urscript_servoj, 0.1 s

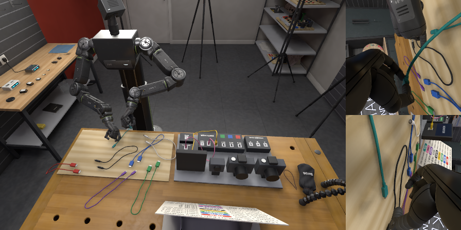R joints 43 13 -66 81 8 -42 -19, 604 46 49, 72 -19 -67, 26 97 0, 24, tips 13 14 91, 13 65 91, 5 36 62, -8 34 56, -18 33 50. L joints 53 49 -72 114 14 -58 7, 572 171 137, 59 41 -70, -59 81 -1, 3, tips 15 -27 90, 15 -48 92, 5 -37 53, -9 -36 47, -19 -36 43. Torso joints 849. Base. Camera 1300 507 925, -73 -9 -68, -9 100 -4
servoj([0.7467, 0.2254, -1.1490, 1.4210, 0.1376, -0.7363, -0.3232]) # right
rq_move(178) # right
set_thumb([0.013, 0.014, 0.091]) # right
set_index([0.013, 0.065, 0.091]) # right
set_middle([0.005, 0.036, 0.062]) # right
set_ring([-0.008, 0.034, 0.056]) # right
set_little([-0.018, 0.033, 0.050]) # right
servoj([0.9257, 0.8575, -1.2515, 1.9947, 0.2513, -1.0085, 0.1180]) # left
rq_move(245) # left
set_thumb([0.015, -0.027, 0.090]) # left
set_index([0.015, -0.048, 0.092]) # left
set_middle([0.005, -0.037, 0.053]) # left
set_ring([-0.009, -0.036, 0.047]) # left
set_little([-0.019, -0.036, 0.043]) # left
set_torso([0.849])
set_base([0.000, 0.000, 0.0000])

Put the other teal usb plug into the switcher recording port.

servoj([0.7252, 0.1347, -1.1021, 1.3488, 0.0029, -0.8143, -0.2306]) # right
rq_move(177) # right
set_index([0.013, 0.065, 0.092]) # right
set_little([-0.018, 0.033, 0.049]) # right
servoj([0.9255, 0.8582, -1.2513, 1.9941, 0.2515, -1.0071, 0.1179]) # left
rq_move(255) # left
set_thumb([0.016, -0.032, 0.088]) # left
set_index([0.016, -0.043, 0.089]) # left
set_little([-0.018, -0.036, 0.042]) # left
set_base([0.000, 0.000, 0.0001])
